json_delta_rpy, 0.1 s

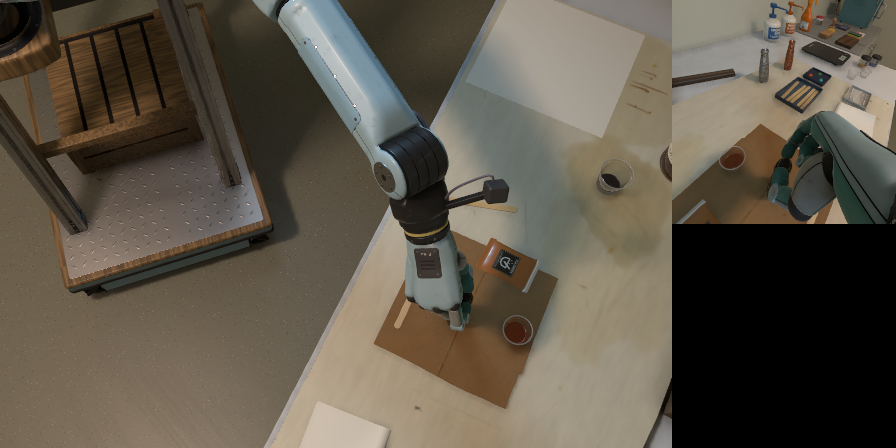R 892 494 105, 21 41 -89, 89 -45 0, 5, tips 18 31 106, 18 60 108, 6 43 68, -10 41 61, -21 40 55. Camera 1094 252 1098, -35 10 -93, 31 95 -2

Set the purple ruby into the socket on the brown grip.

{"arm": {"grip": 0.07, "thumb": {"thumb_x": -0.3, "thumb_y": -1.1, "thumb_z": 0.1}}}
